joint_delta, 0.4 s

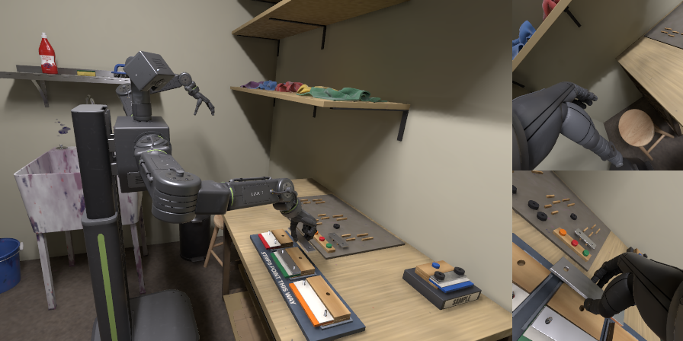R joints 100 91 -109 110 67 -47 33, 478 -446 101, 2 0 -100, 100 -8 2, 23, tips 13 21 104, 20 56 105, 6 56 105, -9 35 47, -18 36 42. L joints 38 119 -15 109 115 -69 10, 378 448 373, 0 0 -100, -100 0 0, 81, tips 13 10 103, 18 -89 104, 3 -90 105, -11 -90 102, -24 -88 86. Torso joints 666. Base. Camera 27 -1065 559, 39 87 -31, 92 -40 6

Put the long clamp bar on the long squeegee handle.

R537589485362684523199485t501514497i499493498m500492497r500500500l500500500 L498500502499500500500500
